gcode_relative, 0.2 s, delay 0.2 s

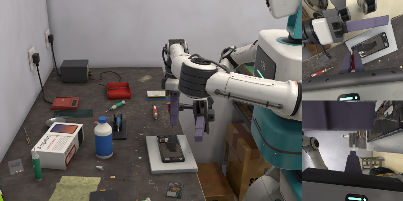R 315 -11 86, 15 99 -6, -16 -3 -99, 0. L 390 -129 83, -2 1 -100, 17 99 1, 11. Base. Camera 432 973 646, 3 -91 -41, -100 -4 1

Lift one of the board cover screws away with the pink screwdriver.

T2 G91 G1 X0.4 Y-0.2 Z-1.9 A0.0 B0.3 C0.0 S0.0
